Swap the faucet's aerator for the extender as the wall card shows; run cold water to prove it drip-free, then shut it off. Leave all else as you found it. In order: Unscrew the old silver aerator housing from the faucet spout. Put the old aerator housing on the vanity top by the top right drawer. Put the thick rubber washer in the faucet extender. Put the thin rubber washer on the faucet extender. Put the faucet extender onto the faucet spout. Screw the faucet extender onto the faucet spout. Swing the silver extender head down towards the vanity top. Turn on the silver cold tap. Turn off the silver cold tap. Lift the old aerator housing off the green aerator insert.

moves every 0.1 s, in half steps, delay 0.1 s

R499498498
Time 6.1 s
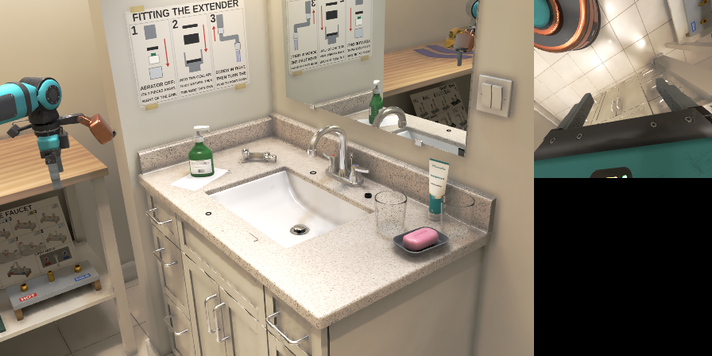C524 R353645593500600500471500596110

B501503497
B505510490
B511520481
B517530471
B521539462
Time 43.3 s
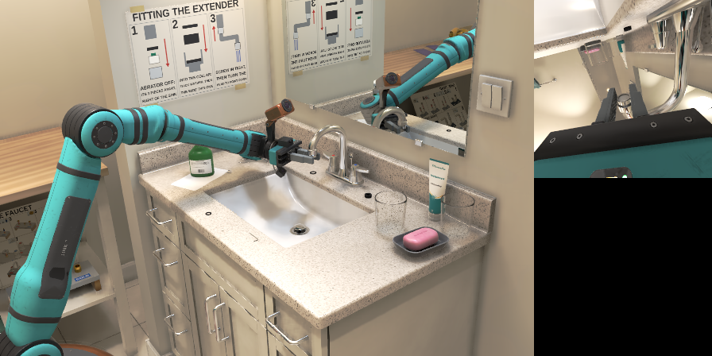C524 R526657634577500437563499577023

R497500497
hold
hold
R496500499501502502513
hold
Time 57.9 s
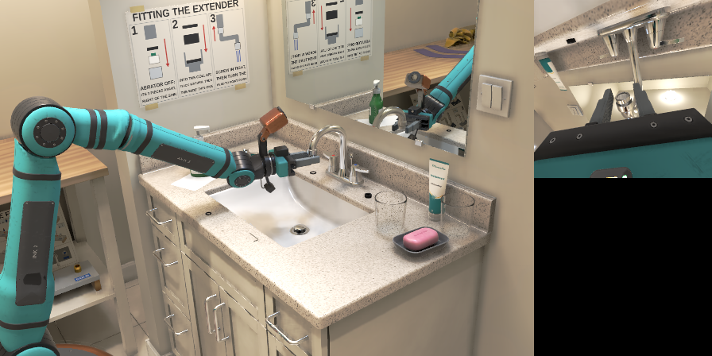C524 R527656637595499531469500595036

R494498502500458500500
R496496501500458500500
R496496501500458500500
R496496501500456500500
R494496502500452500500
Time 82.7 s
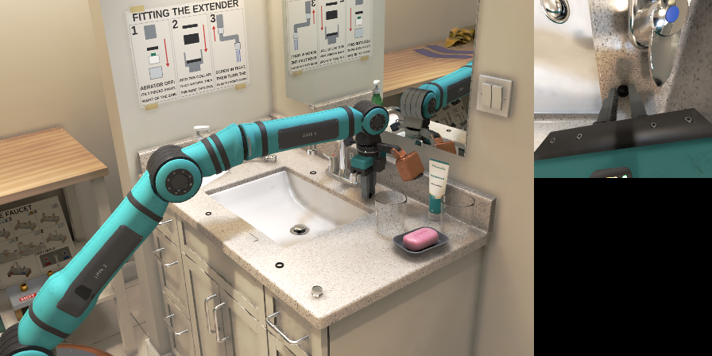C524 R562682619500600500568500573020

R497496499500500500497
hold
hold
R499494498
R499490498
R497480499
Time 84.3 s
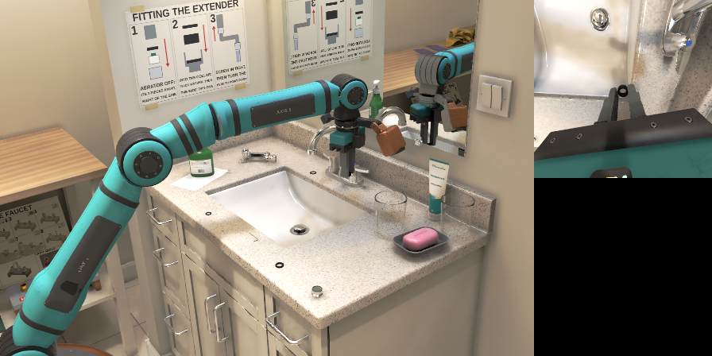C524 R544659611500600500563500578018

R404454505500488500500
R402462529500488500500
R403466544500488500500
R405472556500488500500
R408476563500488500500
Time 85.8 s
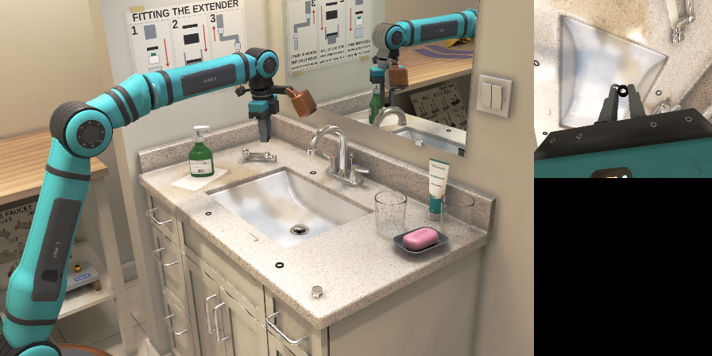C524 R489649657501600499540501592018

R457514605501494502500
R457514605500494500500
R457514605500494500500
R458514602502494499500
R461518597502494499500
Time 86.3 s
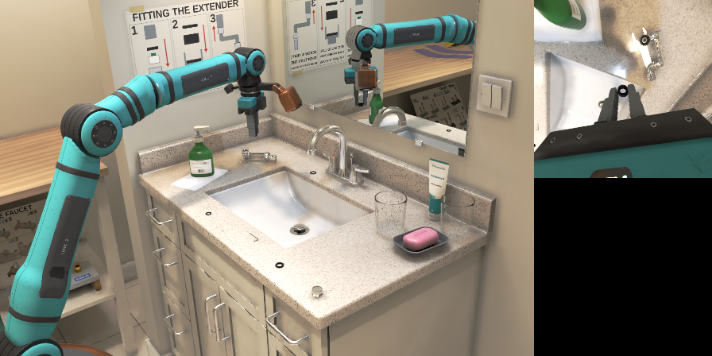C524 R479652682500600499535501593018

R465522585500494500500
R472528563501496502500
R482532538
R489528517
R493518505
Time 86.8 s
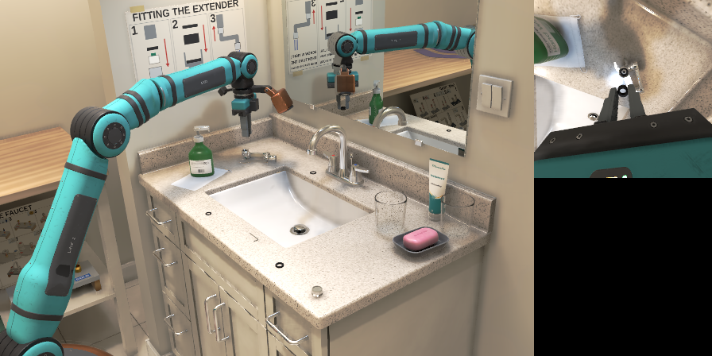C524 R473660699500600499532501595018

R498508501
hold
hold
hold
R497496497
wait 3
R496502499501500504500
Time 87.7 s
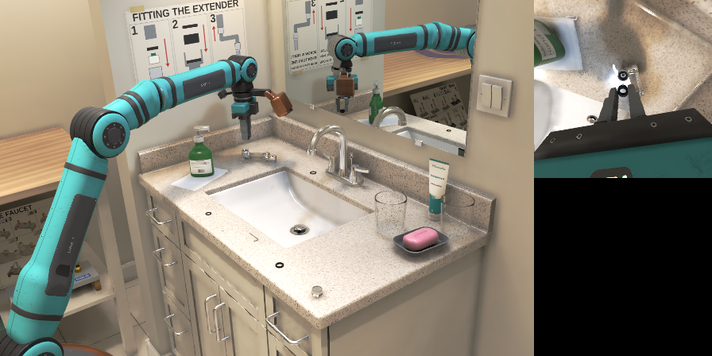C524 R473662699500600499532501595018

R494510500505500507500
R490524502507500514500
R486530503509498520500
R487532505510498522500
R489528504509500518500
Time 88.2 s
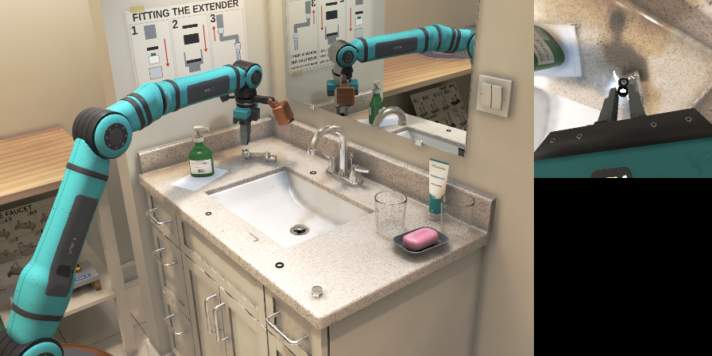C524 R471667700490599504532499595018

R492518501
R496510499
R497504499
R499504498
R499502498
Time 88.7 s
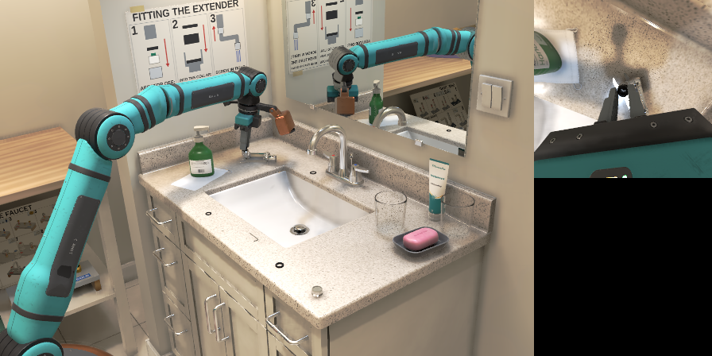C524 R470671700484598507532499595018

R499502498
hold
R499498498
hold
R501496497
R501498497
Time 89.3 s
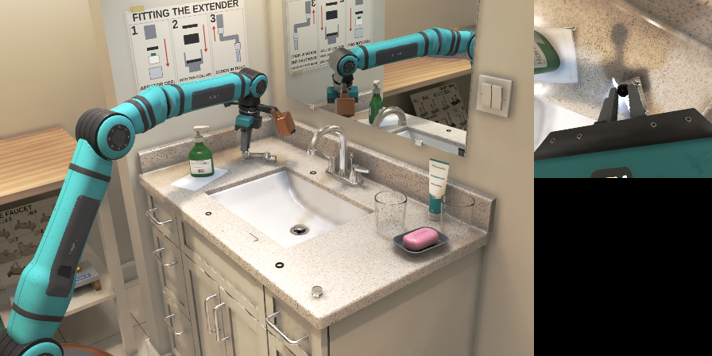C524 R470672700484598507532499595018

R501498497499500496500
R497498499497500491500
R496498499496500482500
R495498498495500481500
R497498497494500479500
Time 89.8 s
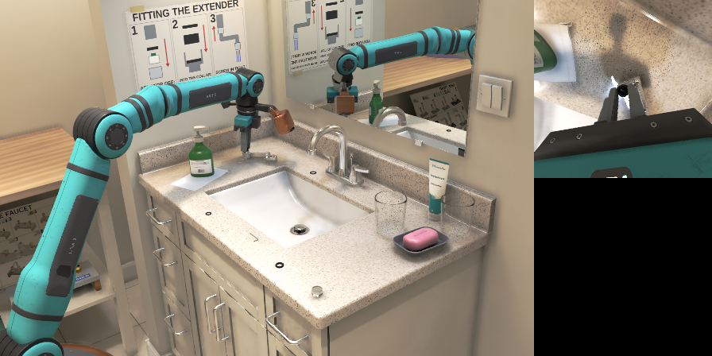C524 R471672700491599505532498595018

R497498499493500481500
R496500501495500485500
R496500501497500491500
R497498499
hold
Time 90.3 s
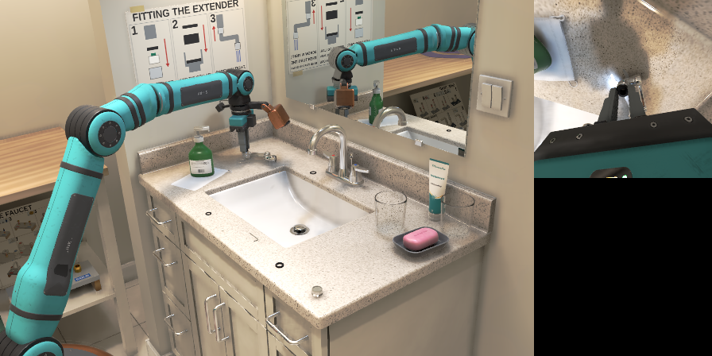C524 R470673700503600501532499595018

hold
R497496499500500500511
hold
hold
hold
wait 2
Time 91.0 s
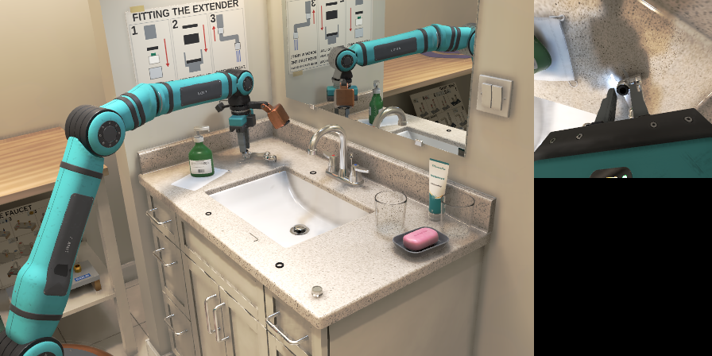C524 R470673700503600501532499595029

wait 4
R497494499
R497492499
R497482499500500500507
R497472497
R497466497500500500504
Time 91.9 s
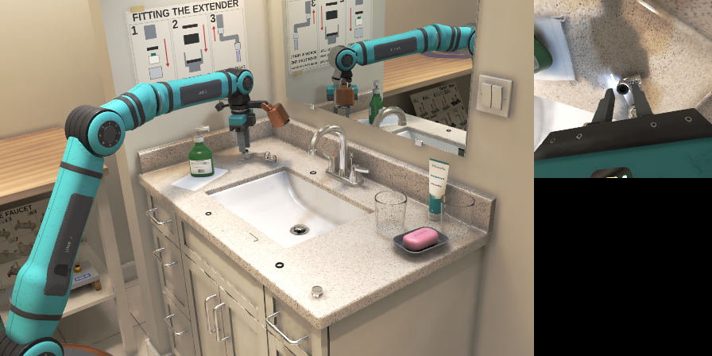C524 R470671700503600501532499595036

R497470497
R497478499
hold
hold
hold
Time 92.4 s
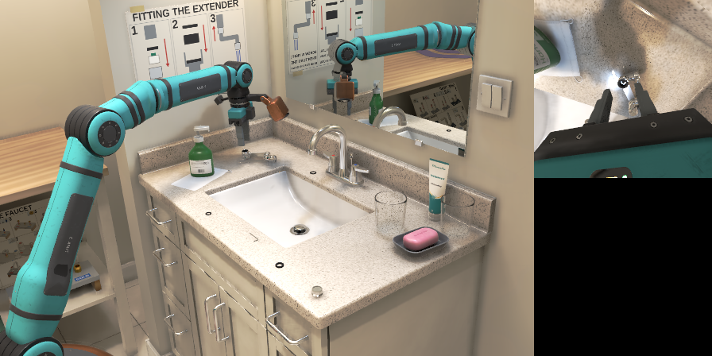C524 R470666700503600501532499595040

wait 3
R502496495502492499500
R508496493500482500500
R519496487500466500500
R526496484500450500497
R534498477500436500500
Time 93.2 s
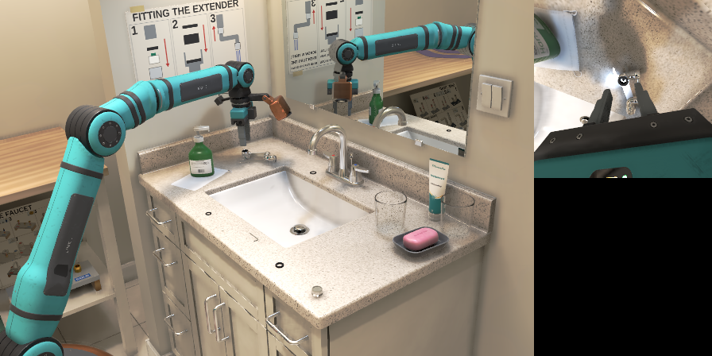C524 R472666699502600501521499598040

R538496476500428500500
R540496475500424500500
R540496475500422500500
R539496473501422497500
R539496473501424497500
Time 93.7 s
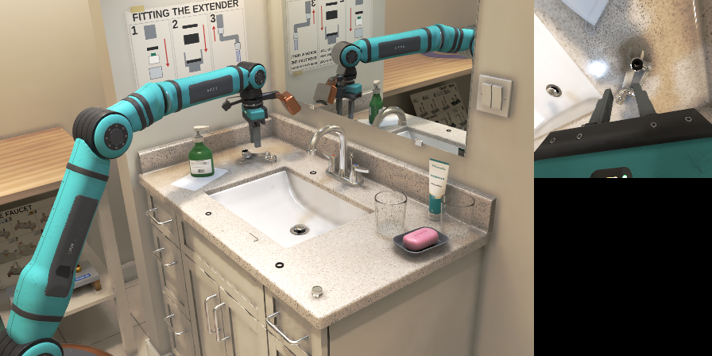C524 R481666694501600501463499593037

R539496473500424500500
R541498472498422501500
R540498475500422500500
R539496473500422500497
R539496473500422500496
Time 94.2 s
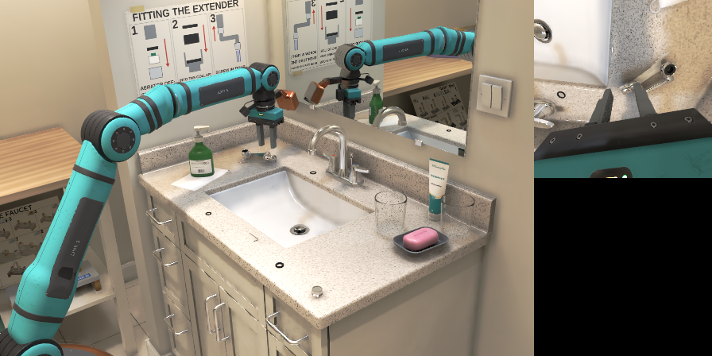C524 R491666688500600502415499552037

R540496475499422498500
R542496474499424498500
R541496472499424498500
R541498472498422501500
R541498472498422501500
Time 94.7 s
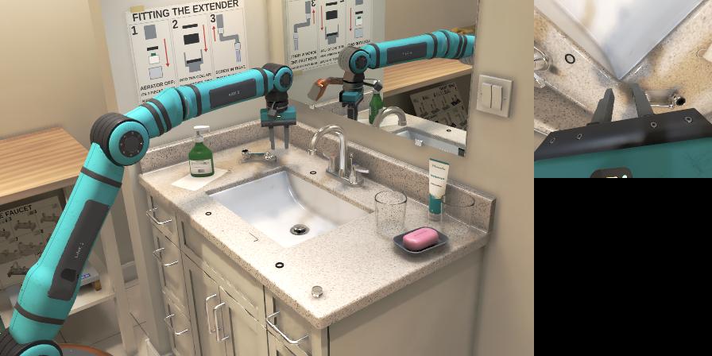C524 R501666682500600501400500491033

R541498472500422500500
R540496475499422498500
R539494473499422498500
R542498474499422498500
R542498474500422500500
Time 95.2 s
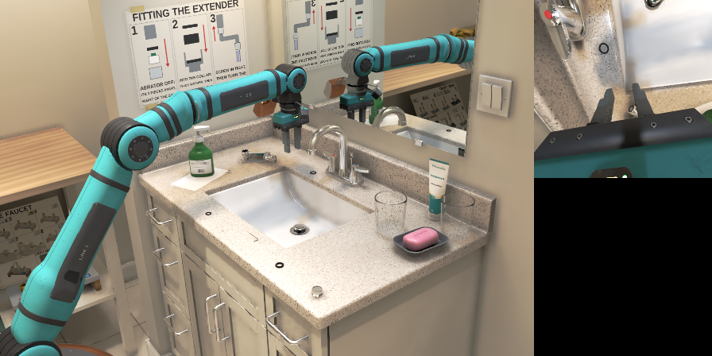C524 R511666676500600501426500432033

R542496474499422498497
R541496472497422499496
R539498473497424499500
R534508477500432500500
R529516481500444500500
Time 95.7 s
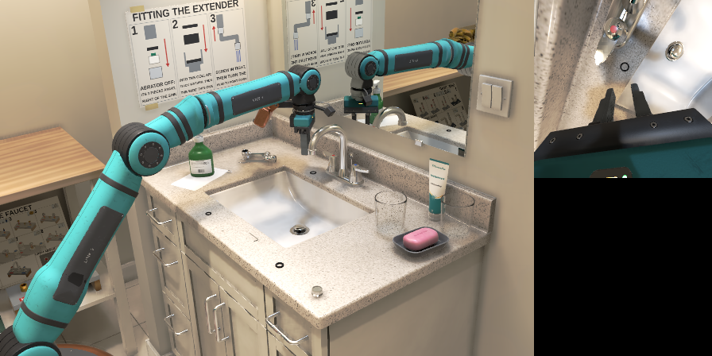C524 R521666670500600500482500402029

R519528487499464498500
R508536493499480498503
R501532497
R499520498500498500500
R497510499
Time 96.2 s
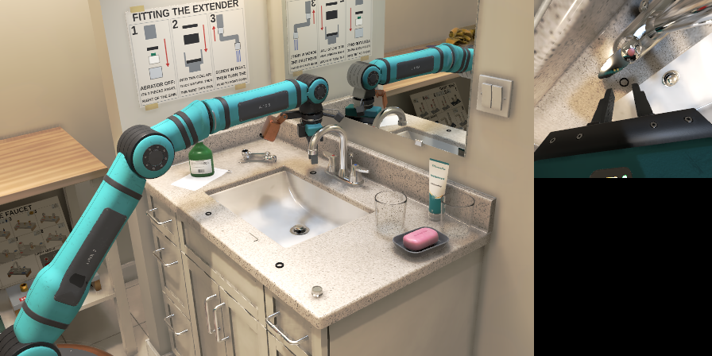C524 R526673667500600501511501401032

hold
hold
hold
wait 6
R497504497
R497512497500498500500
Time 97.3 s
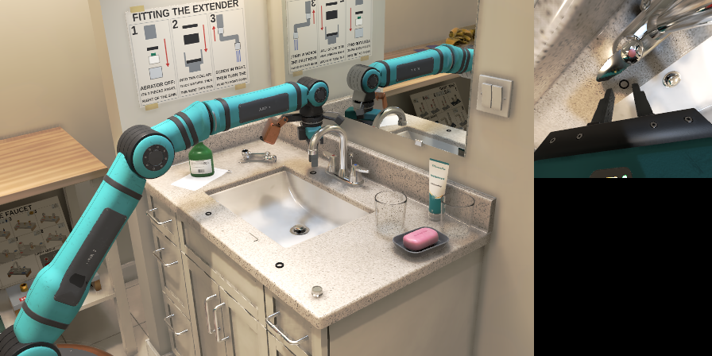C524 R526675667500600500511500401032

R494524496
R494530496
R494528496
R497520497
R497512499
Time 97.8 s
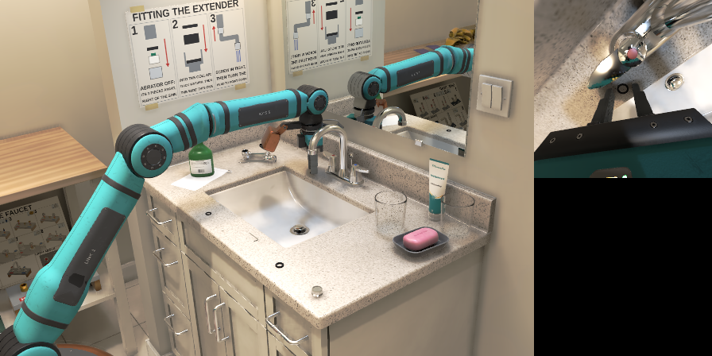C524 R525681667500600500512500401032

R497506499
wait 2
R497498499
R497496499500500500497
hold
R497496499500500500497
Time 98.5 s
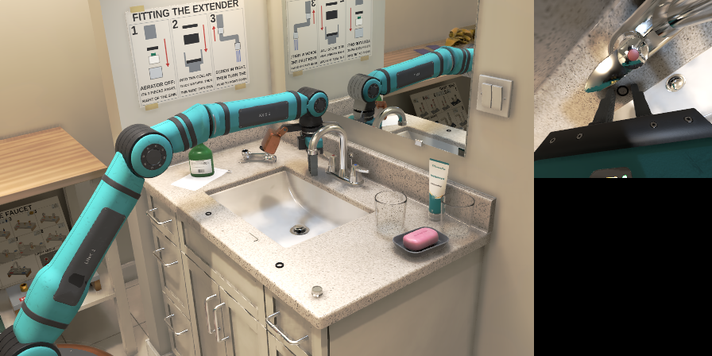C524 R525683667500600500512500401029

hold
R497496499500500500497
hold
R499496498500500500497
hold
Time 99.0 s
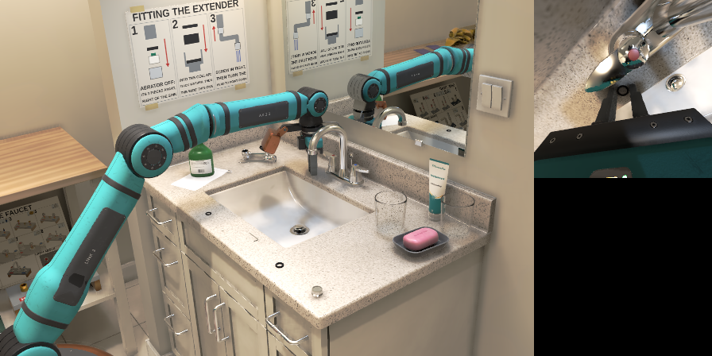C524 R525683667500600500512500401020

R499496498500500500497
R497496499
R497496499500500500497
hold
R497496499500500500497
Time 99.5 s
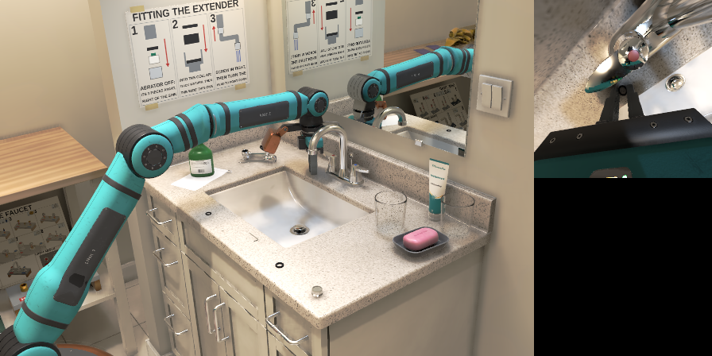C524 R526682667500600500512500401015

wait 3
R497496499
R497492499
R497482499
R497472499
R496460499
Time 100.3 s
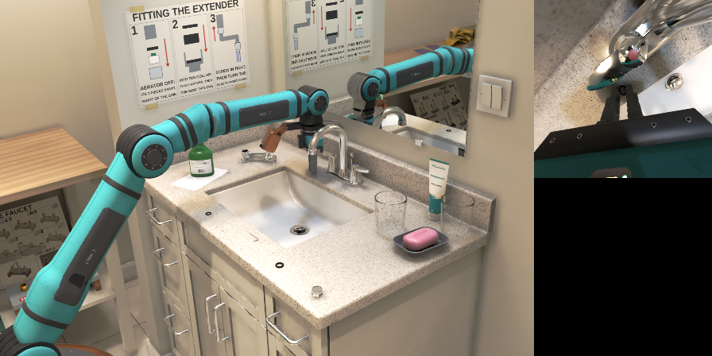C524 R525681667500600500512500401013

R491454503501500497500
R476450511501502497500
R459452521502504499500
R437458531504506499500
R421466539504508499500
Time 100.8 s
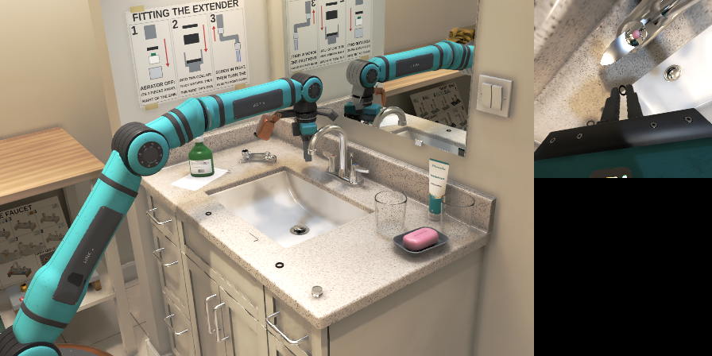C524 R520671670501600501511501401013

R408470546506508498500
R403472550506510498500
R403474550506510500500
R403472550506510500500
R403472550506508500500
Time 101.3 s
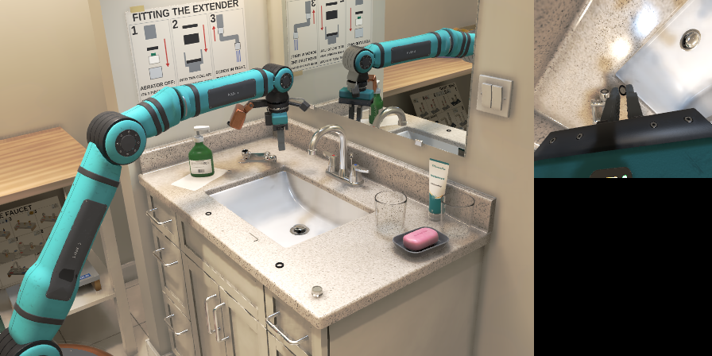C524 R499665681502600504503504400013

R403472550506508498500
R403472550506510498500
R405474549506510498500
R412480545506508498500
R424492538504506499500
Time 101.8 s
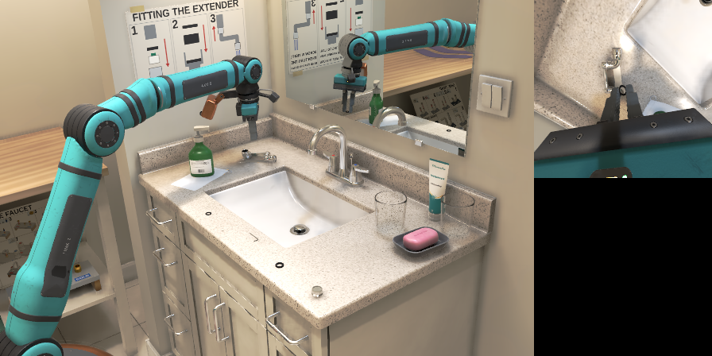C524 R477659694505600508495508400013

R446504526504504501500
R464516517503504501500
R483518506
R492516501
hold
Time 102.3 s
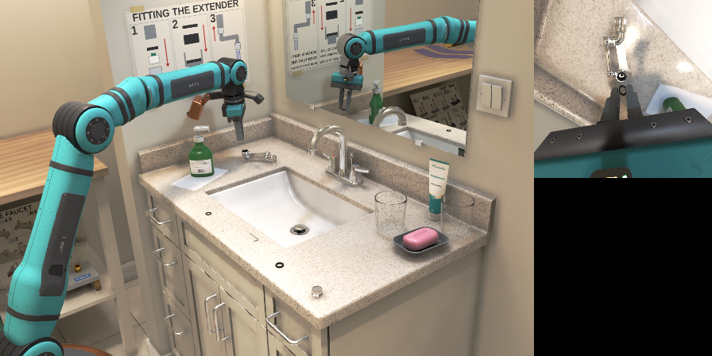C524 R468662699505599510492510401013

hold
R497496499
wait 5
R500502500
R503510501
R508522504
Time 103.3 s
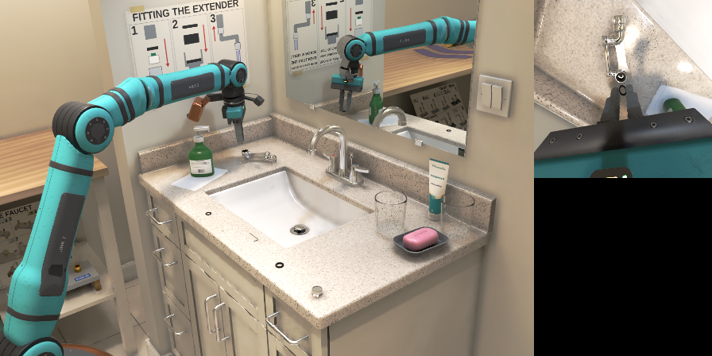C524 R468663699505599510492510401013

R510530503
R510532503
R507528502
R503520501
R500512500
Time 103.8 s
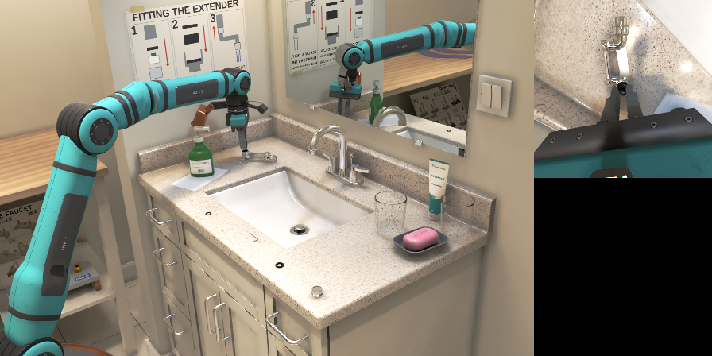C524 R470671700505599510492510401013

R498506501
hold
R499500498
hold
hold
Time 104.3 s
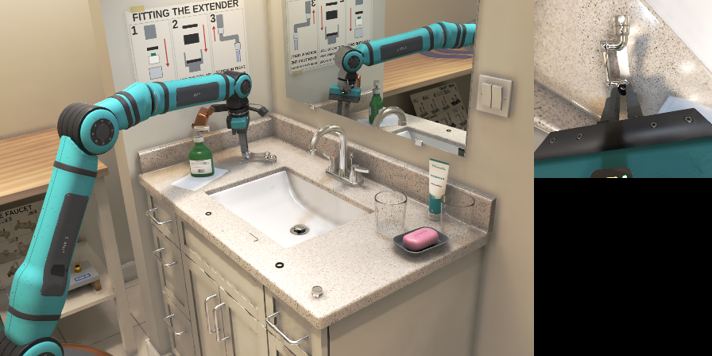C524 R470673700505599510492510401013

R497496499
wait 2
R497496499
R497496499500500500507
hold
R497496499
hold
R497496499502500499509
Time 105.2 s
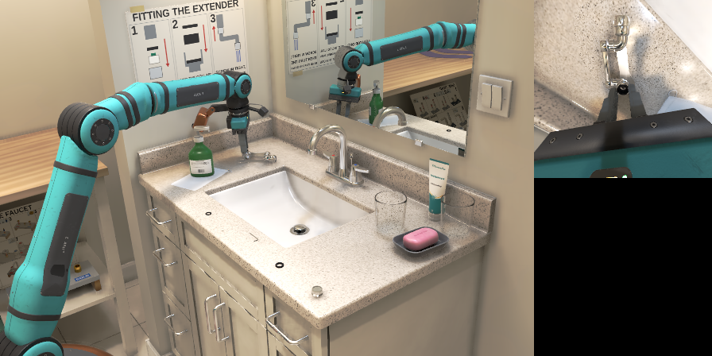C524 R470673700505599510492510401020

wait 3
R497496499
hold
R497494497
R497490497
R497488497
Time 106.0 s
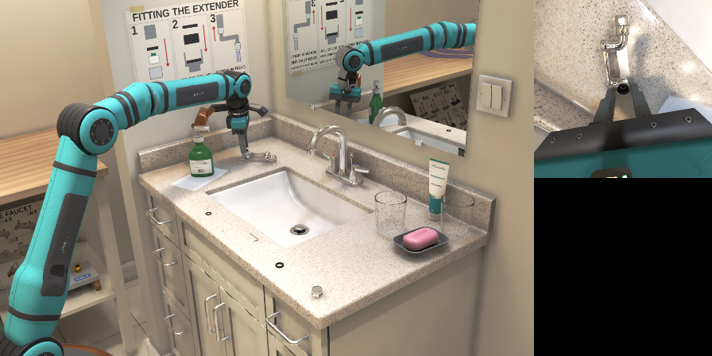C524 R470672700505599511492511401029

hold
hold
hold
R499492498
R497488499
R497484497500506506500
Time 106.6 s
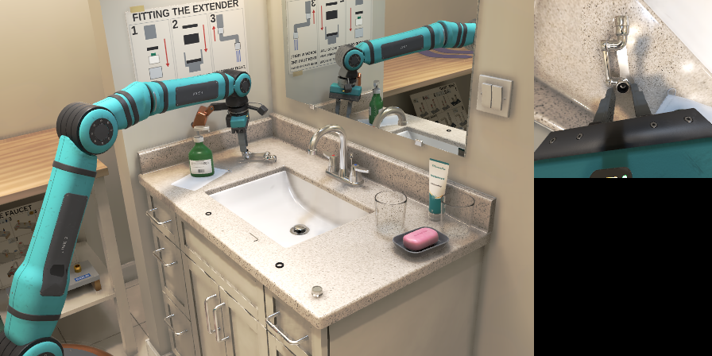C524 R470671700505599511492511401029

R494484496502514516500
R495488493506526530500
R494496494510536539503
R494500496515544548500
R495504498518548551500
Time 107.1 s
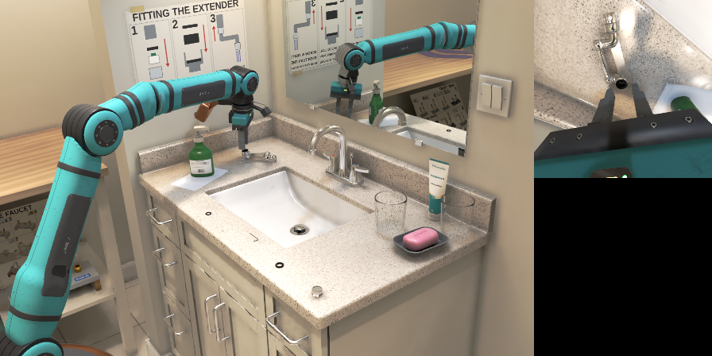C524 R469669699491599514475512404032

R496504499525550551500
R496502501530550549500
R499500503536550546500
R501498504539548543503
R505498502539546537500
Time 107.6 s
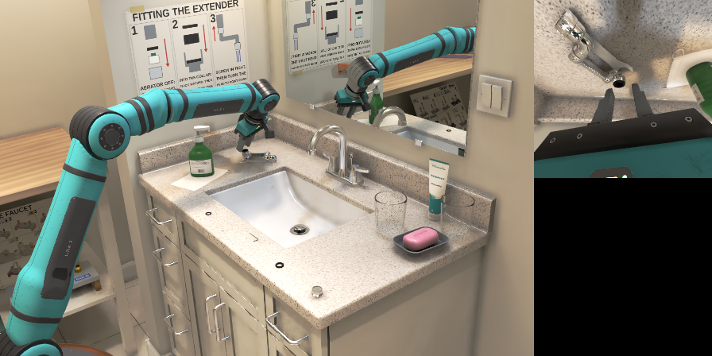C524 R469670700464583543435511425032

R507496502539542531500
R506496500529534521500
R506498498520524514500
R502498499511512507500
hold
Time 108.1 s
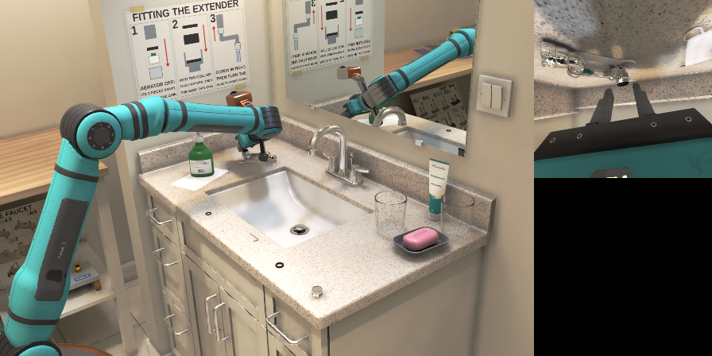C524 R471670700465559573413509451035

hold
hold
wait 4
R497500497500502500500
R497508497
R497518497
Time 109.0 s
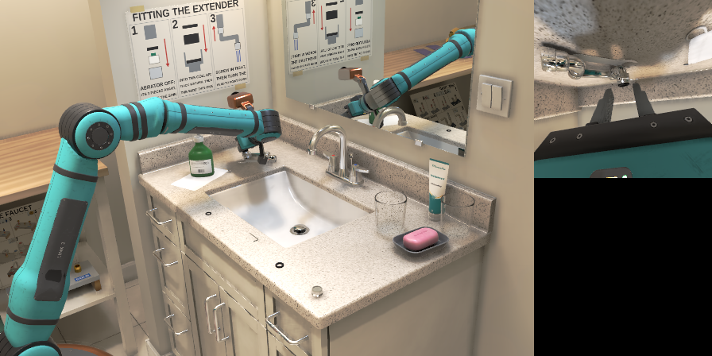C524 R471671700466557575412509453035

R497526499498500501500
R497528499
R497526499
R497518499
R499510498
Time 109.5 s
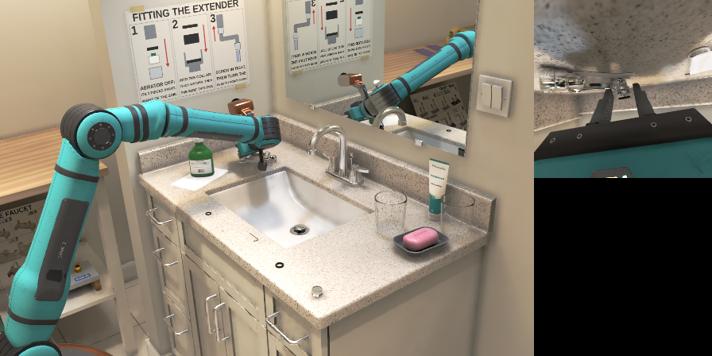C524 R471677700466558574412509454035

hold
hold
hold
R497496499500500500465
hold
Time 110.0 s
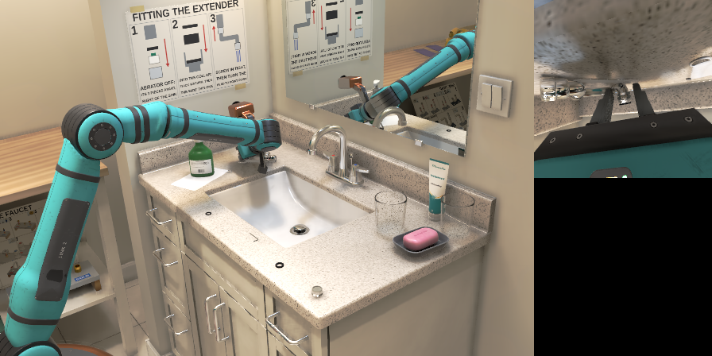C524 R471678700466558574412509454035

hold
R497496499
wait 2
R497494499
R497492499
R497488499
R497484499498500501500
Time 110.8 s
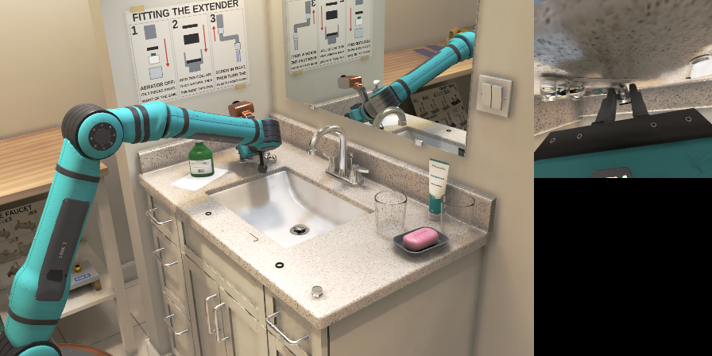C524 R471678700466558574412508454024

R499476496496500501500
R500472494493502505500
R505468485493506505500
R513468476493512505500
R522470462492518503500
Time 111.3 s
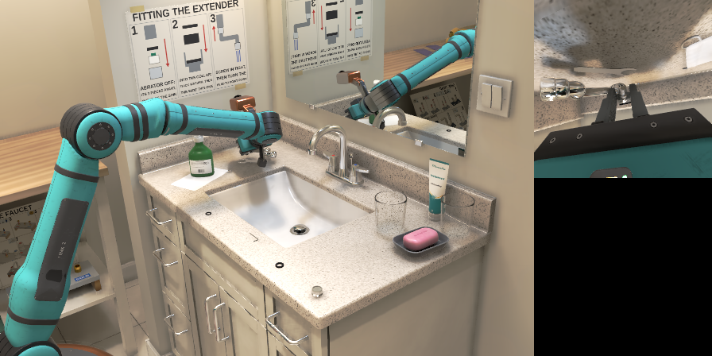C524 R472673699466560573411504455024

R531474450492526503500
R541478438496532501500
R547484430498538501500
R552488421499542498500
R553490417499544498500
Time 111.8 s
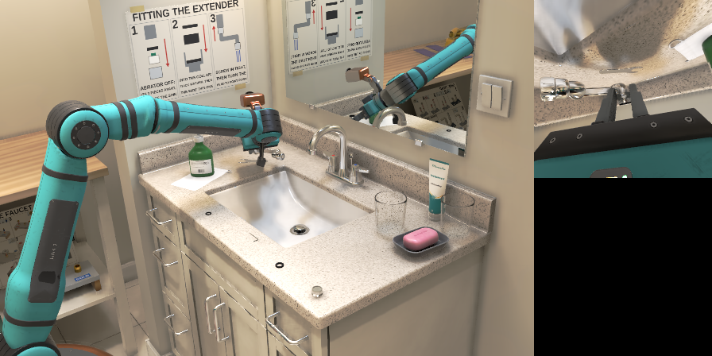C524 R481668686483562577402500478024

R553490413499544498500
R555492412499544498500
R555490412499544498500
R555490412499544498500
R555490412500546500500
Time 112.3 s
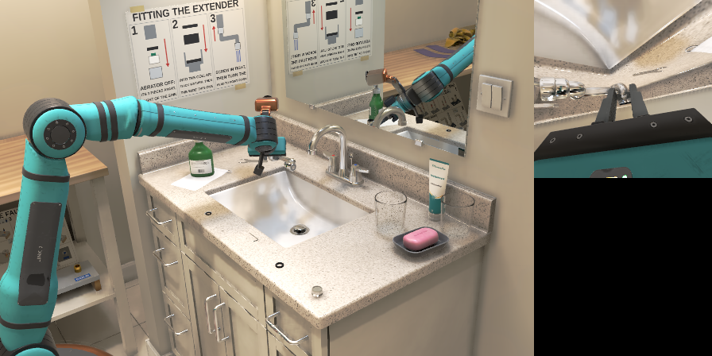C524 R494667665510562578401500513024

R555492412500546500500
R556492409497544499500
R555492410497544499500
R553490413499542498500
R550490420499540498500
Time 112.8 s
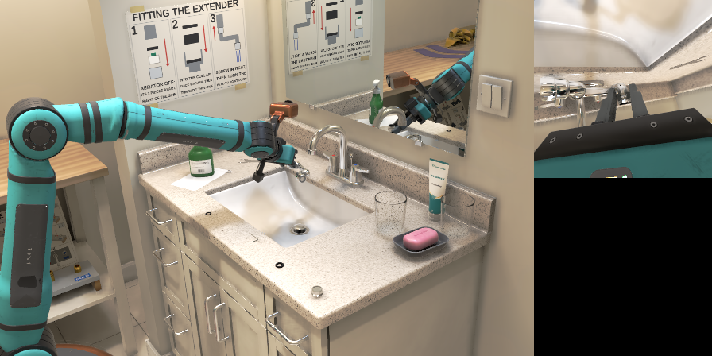C524 R507666645537563569412499547024

R549488435499536498500
R545488454499530498500
R542488474499522498500
R536488487499514498500
R526486501499508498500
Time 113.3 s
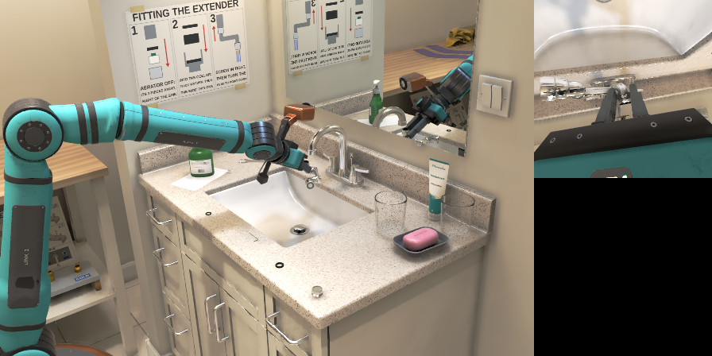C524 R519664633552562558426500567024

R519486510
R513486512
R509488507
R503490503
R498490501
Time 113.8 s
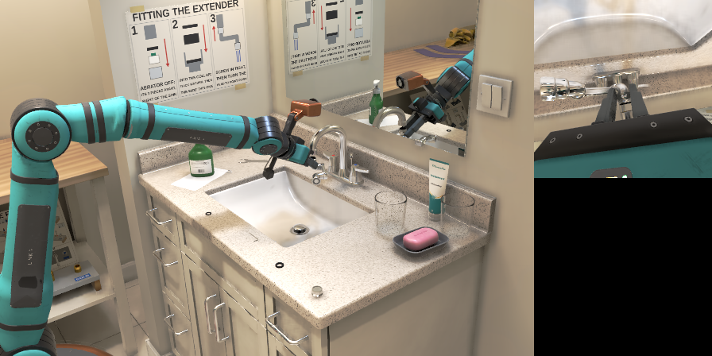C524 R523662635554562556428500569024

hold
hold
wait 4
R500494500
R500490500
R500488500
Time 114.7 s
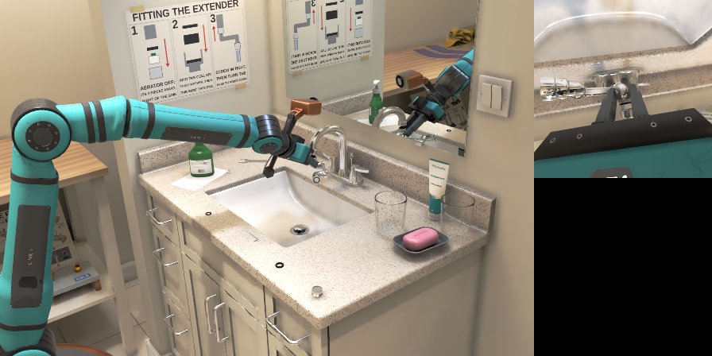C524 R523661635554562557428500569024

R497486499
R497486499
R497488499
R497490499
R497490499
